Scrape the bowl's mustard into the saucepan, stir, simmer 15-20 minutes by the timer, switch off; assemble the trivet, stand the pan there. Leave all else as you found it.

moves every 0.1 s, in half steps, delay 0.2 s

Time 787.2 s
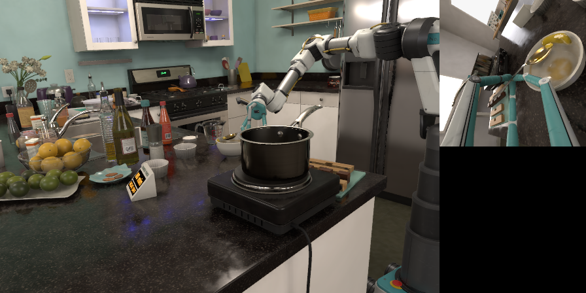C516 R521569526471534411515594531000t500492698i503502699m496502699e611499631

R492504499511474473500
R488508501513470467500
R484510500514470465500
R482510498509474467500e423522450
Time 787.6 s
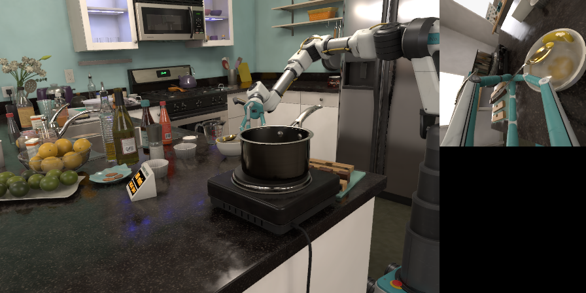C516 R521569525483539410521591536000t500492698i503502699m496502699e605500628

R480506496502482476500
R480504498497490490500
R490502501491492507500
R500502504490492523500
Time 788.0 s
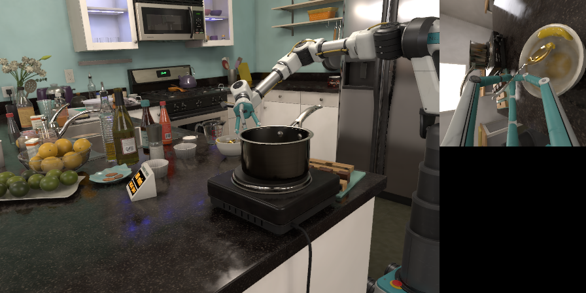C516 R519572525502544410530585543000t500492698i503502699m496502699e595503621

R507502509489492535500
R509500509486492539500
R511494509488492539500
R511488507489494533500
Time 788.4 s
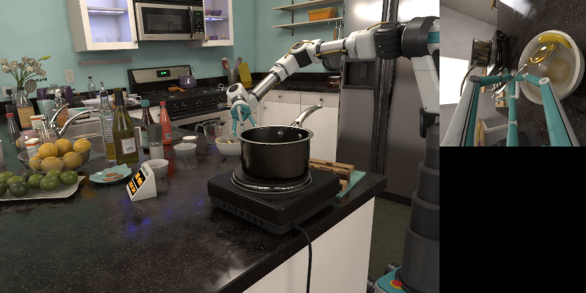C516 R518572526502539408518590539000t500492698i503502699m496502699e595504621

R514480505494496523500
R518476506
R525478507500502502500
R530486505503508494500
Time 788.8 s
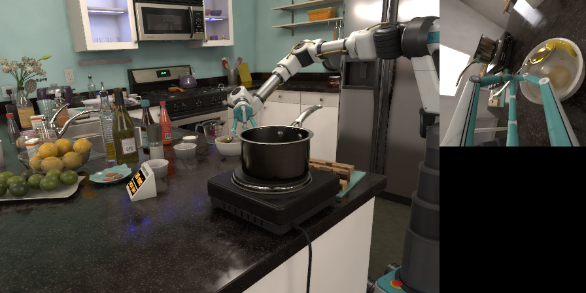C516 R519570527498534406501594534000t500492698i503502699m496502699e598503623

R521494494506520482500
R508500483509532473500
R493502473509540467500
R485504470512544465500
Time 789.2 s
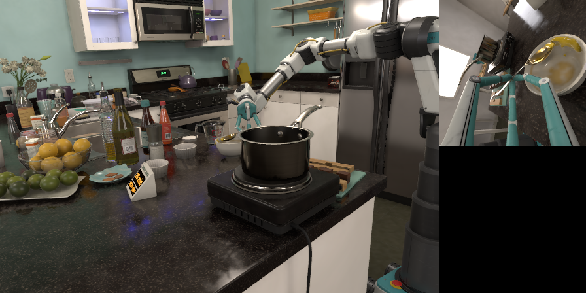C516 R522569528494536407508593535000t500492698i503502699m496502699e603501626

R479506472511542467500
R476508478509538471500
R475506487502526480500
R478506496497514494500
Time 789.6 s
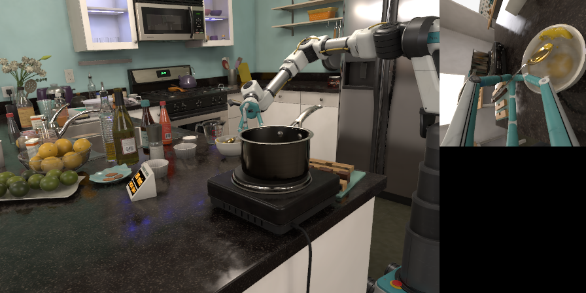C516 R518571524481544412533587536000t500492698i503502699m496502699e605500627

R488506503495502512500
R499504506495496526500
R510500505496492538500
R512498505496492542500
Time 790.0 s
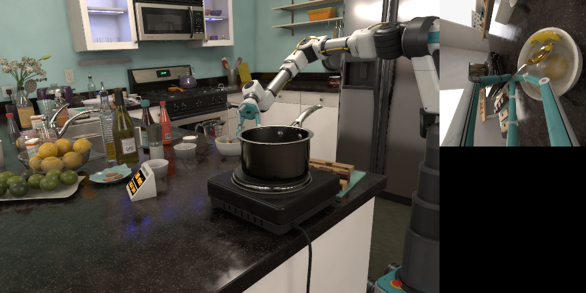C516 R514572523475543413538587532000t500492698i503502699m496502699e604500627

R514494503498492540500
R512488503499494534500
R514480501500496522500
R520474500501498514500
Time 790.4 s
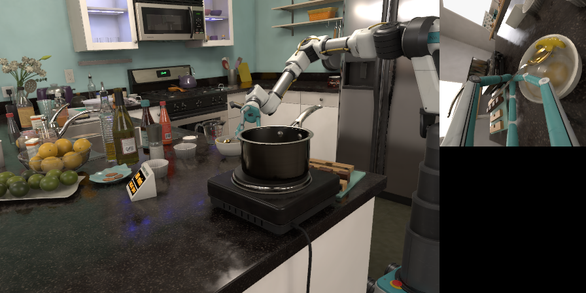C516 R515572524471536411518593532000t500492698i503502699m496502699e606500628

R530476503503494510500
R537480508507490513500
R534484517510482519500
R528482525514474525500
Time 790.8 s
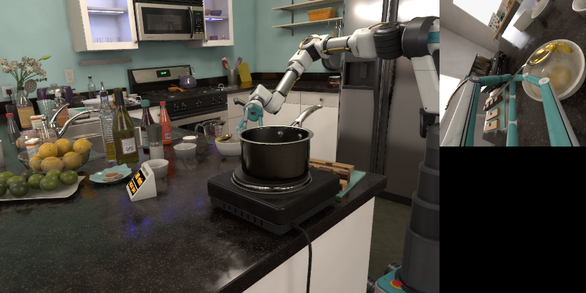C516 R518568524470534411508594533000t500492698i503502699m496502699e609498630

R519482528515472528500
R513484527516472526500
R510490519510482519500
hold
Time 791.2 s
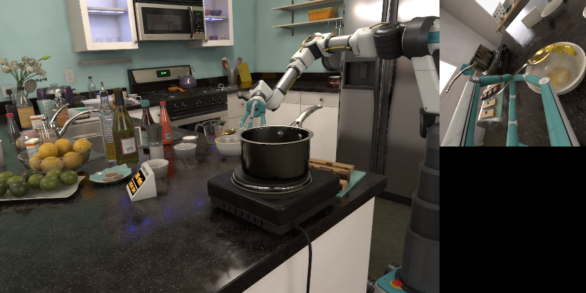C516 R523566528476537410491591540000t500492698i503502699m496502699e612496631

R506496503502496504500
hold
hold
R502496498
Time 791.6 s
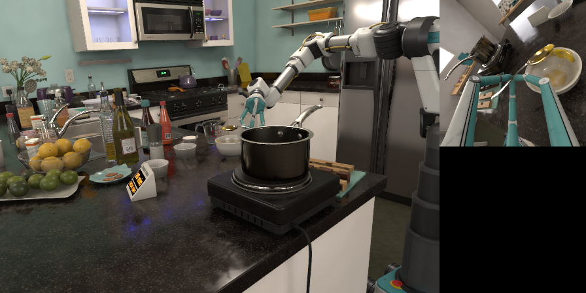C516 R524566530480538410483589542000t500492698i503502699m496502699e612496631

hold
hold
hold
R508474481500494502500e496506500
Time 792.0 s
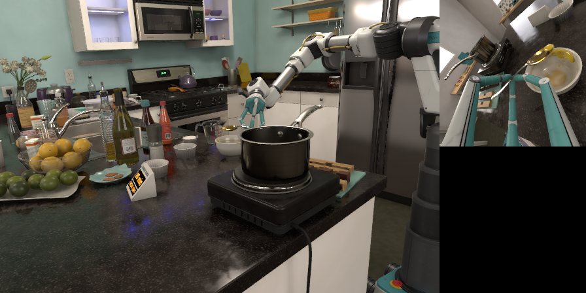C516 R524566530480538410483589542000t500492698i503502699m496502699e612496631

R514450459500488502500e492506497
R523422434502482502500e486506495
R526404418502478502500
R529396412502476502500
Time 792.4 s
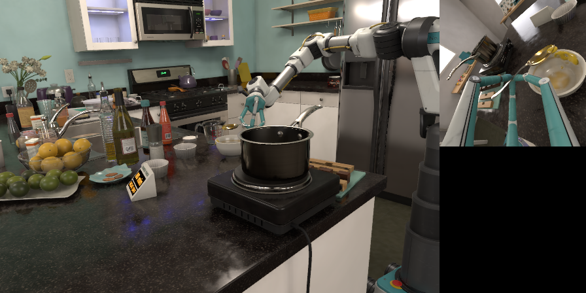C516 R525562527483538409481589541000t500492698i503502699m496502699e611497631

R529396412500474502500
R527396412500474502500
R527394410500474502500
R528398402500474502500
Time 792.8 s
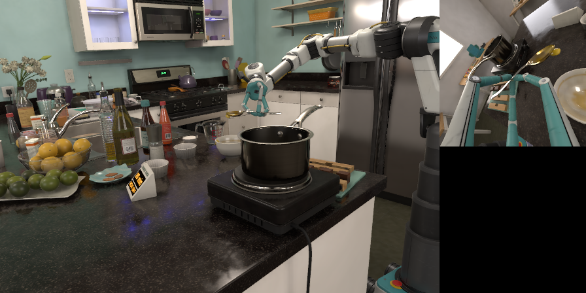C516 R530546513495539408475589539000t500492698i503502699m496502699e606497628

R529410394500476500500
R530436380500478500500
R531464368500482498500
R532484358502486496500
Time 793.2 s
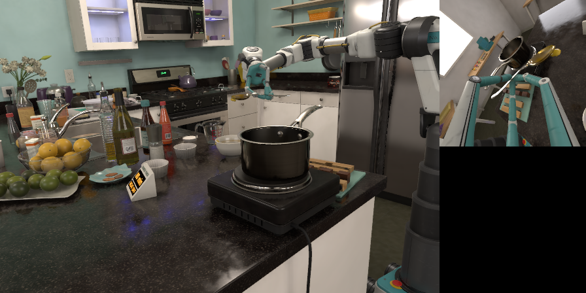C516 R534530497507539408469588535000t500492698i503502699m496502699e595499621

R533492354502488496500e417512421
R532496358502490496500
R532496362502488496500
R532496360502490496500
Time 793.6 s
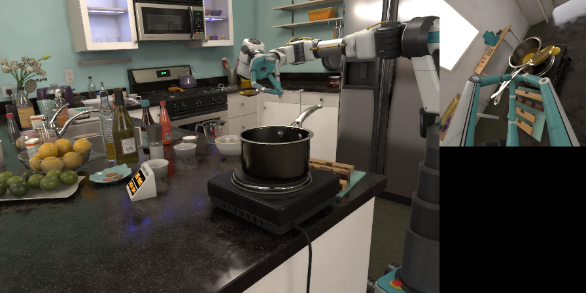C516 R539528474516539410468589533000t500492698i503502699m496502699e582502609

R532496358502488496500
R530496358504490496500e432500391
R529498368505492492500e442494396
R522500402510498483500e458488417
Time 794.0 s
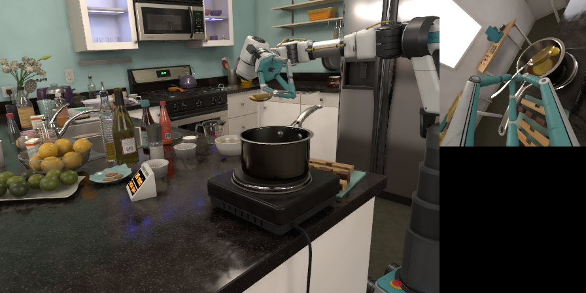C516 R544527452523540411468589532000t500492698i503502699m496502699e570503592

R514502437513506471500
R505502466517512466500
R502504482520514462500
R497504486520516460500
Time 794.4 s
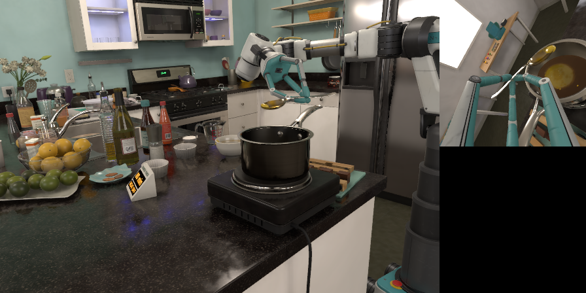C516 R548528436528542414478590537000t500492698i503502699m496502699e564501580

R493508485520516458500
R492510483520516458500
R490510481520516456500
R488512481522516456500
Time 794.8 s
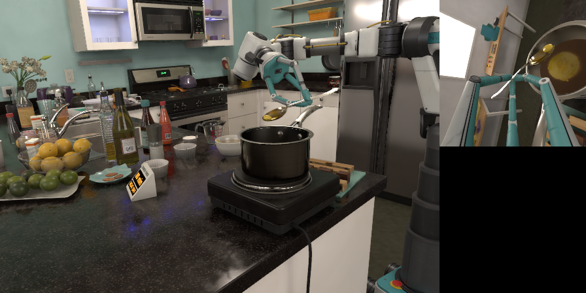C516 R547530434531545416502588548000t500492698i503502699m496502699e562499575

R486512481520516456500
R484506480518516456500
R484504478516518455500
R482500478514518457500e493498469
